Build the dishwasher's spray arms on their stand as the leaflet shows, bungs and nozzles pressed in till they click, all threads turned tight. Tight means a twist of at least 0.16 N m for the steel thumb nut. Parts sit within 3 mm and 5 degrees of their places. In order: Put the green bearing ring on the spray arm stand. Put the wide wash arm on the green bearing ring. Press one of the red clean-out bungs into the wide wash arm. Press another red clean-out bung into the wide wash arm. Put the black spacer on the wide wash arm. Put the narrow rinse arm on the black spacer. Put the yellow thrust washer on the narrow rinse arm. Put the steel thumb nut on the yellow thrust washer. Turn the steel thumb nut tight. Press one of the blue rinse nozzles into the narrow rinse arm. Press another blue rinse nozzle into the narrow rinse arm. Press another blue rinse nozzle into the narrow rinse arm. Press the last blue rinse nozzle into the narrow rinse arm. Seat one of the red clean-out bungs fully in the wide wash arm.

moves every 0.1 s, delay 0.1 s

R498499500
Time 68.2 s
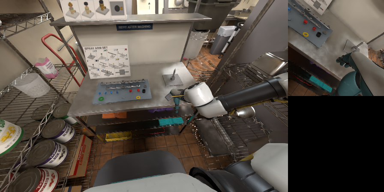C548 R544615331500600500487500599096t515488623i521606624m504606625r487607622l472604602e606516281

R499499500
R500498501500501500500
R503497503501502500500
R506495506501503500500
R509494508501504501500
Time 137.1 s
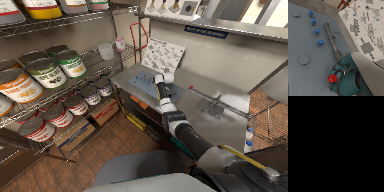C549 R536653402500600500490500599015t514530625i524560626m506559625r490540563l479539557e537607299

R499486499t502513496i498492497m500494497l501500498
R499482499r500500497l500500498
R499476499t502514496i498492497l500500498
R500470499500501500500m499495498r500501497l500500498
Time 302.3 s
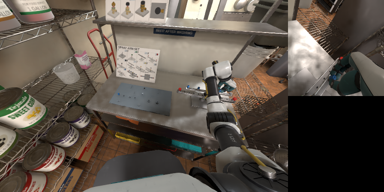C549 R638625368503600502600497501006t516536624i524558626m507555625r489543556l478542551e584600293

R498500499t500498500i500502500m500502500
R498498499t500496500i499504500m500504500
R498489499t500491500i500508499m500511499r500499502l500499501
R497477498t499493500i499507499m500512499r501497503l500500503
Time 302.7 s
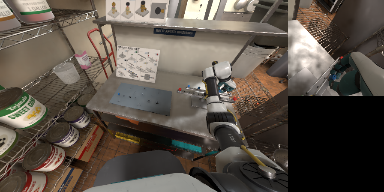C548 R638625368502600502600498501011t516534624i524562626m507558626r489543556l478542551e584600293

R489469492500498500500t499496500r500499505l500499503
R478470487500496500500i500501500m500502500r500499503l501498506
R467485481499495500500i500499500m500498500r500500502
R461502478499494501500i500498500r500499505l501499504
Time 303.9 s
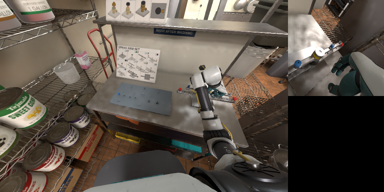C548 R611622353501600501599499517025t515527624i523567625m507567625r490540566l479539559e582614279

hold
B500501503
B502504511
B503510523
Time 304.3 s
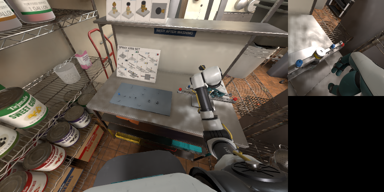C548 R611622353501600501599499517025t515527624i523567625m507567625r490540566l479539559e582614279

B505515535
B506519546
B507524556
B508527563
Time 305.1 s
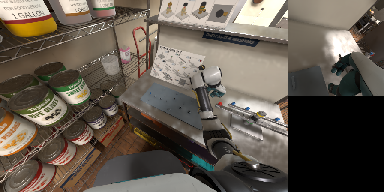C548 R611622353501600501599499517025t515527624i523567625m507567625r490540566l479539559e585614276

B508532575
B508530571
B508528565
B507524558
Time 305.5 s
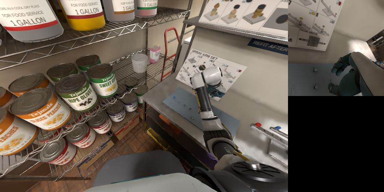C549 R612622353501600501599498517025t515527624i523567625m507567625r490540566l479539559e583614278

B506520549
B505516538
B504511526
B502505514
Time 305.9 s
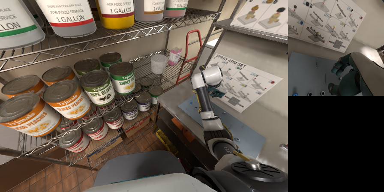C549 R612622353501600501599498517025t515527624i523567625m507567625r490540566l479539559e585614277

hold
hold
hold
hold
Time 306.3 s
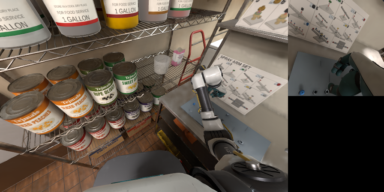C548 R612622353501600501599499517025t515527624i523567625m507567625r490540566l479539559e582614279

hold
hold
hold
hold
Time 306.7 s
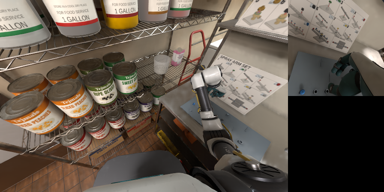C548 R611622353501600501599499517025t515527624i523567625m507567625r490540566l479539559e583614279

hold
R494510501500498500500
R488524504500495500500
R482539506499492501500
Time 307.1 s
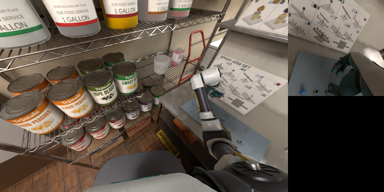C548 R609626354501600501598499520025t515527624i523567625m507567625r490540566l479539559e580616277

R480545507499491501500
R482541506500492500500
R486531504500493500500
R492515502
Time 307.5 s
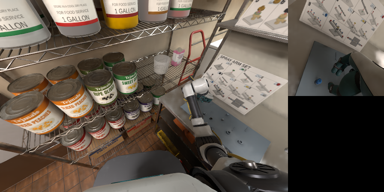C548 R603642356500600500595500530025t515527624i523567625m507567625r490540566l479539559e574621274

R496504500
R499498499501500500500
R499498499
hold
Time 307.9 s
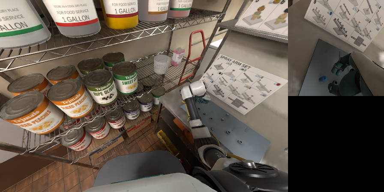C548 R602645357500600500595500532025t515527624i523567625m507567625r490540566l479539559e572623272

R498503502
R496512508
R496518510
R497518507
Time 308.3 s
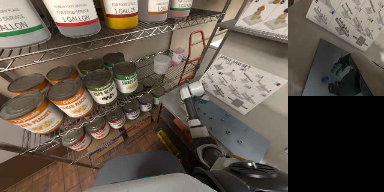C548 R601648359500600500595500532025t515527624i523567625m507567625r490540566l479539559e571623273

R498513502
R499506499
hold
hold
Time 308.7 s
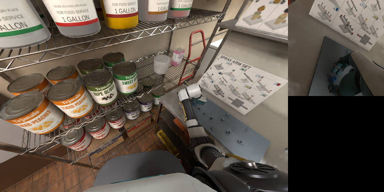C548 R601653360500600500595500532025t515527624i523567625m507567625r490540566l479539559e569623274

hold
Rt500505500i500496500m500496500
hold
Ri500495500m500496500
Rt500504500i500495500m500496500
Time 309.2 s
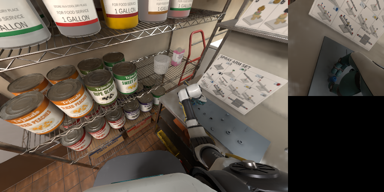C548 R601653360500600500595500532018t515530624i523564625m507564625r490540566l479539559e569623274

Rt500504500i500495500m500496500
Rt500504500i500495500m500496500
Rt500499500i500495500m500496500
R499498499i500499500m500496501
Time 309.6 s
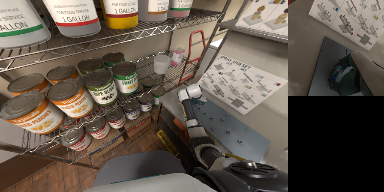C548 R601653360500600500595500532010t515533625i524558626m507559625r490540566l479539559e569623274

Rm500495500
Rt500503499i500498499m500500499
Rt500510497i499495498m499498498r500500499
Rt501515496i499493498m499496498r500500497l500500497
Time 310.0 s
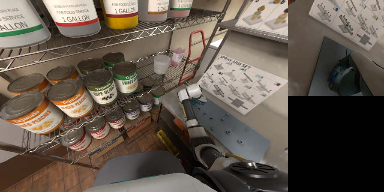C548 R601653360500600500595500532010t515531625i524557626m507556626r490540566l479539559e569623274

R499497499i499493498m499495498l501500497
R499493499t501511497m500494497r500500497
R499488499r500500497l501501498
R499484499r500500497l501501498
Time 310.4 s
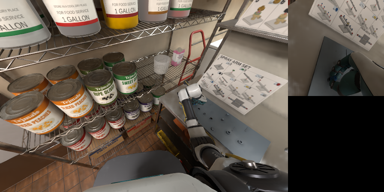C548 R601653360500600500595500532006t515535624i524555625m506557625r490540563l479539556e569623274

R501482499r500500497l500500498
R508481499500503500500r500500497l500500498
R517480498500506500500
R527476497500510500500r500501498l500501498
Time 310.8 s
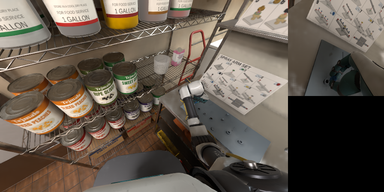C548 R602646360500600500595500531006t515534624i524555625m507556625r490540560l479540554e571622275

R535472496500512500500
R538468496500514500500
R539468496500514500500r500501499l500501499
R538468496500514500500
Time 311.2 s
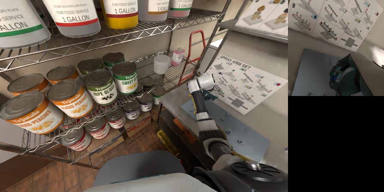C548 R615636359500600500599500515006t515534624i524555625m507556625r490541558l479541552e580615280

R538468496500514499500
R538467496500514499500r499501499
R536469496500513500500
R530474496500511500500
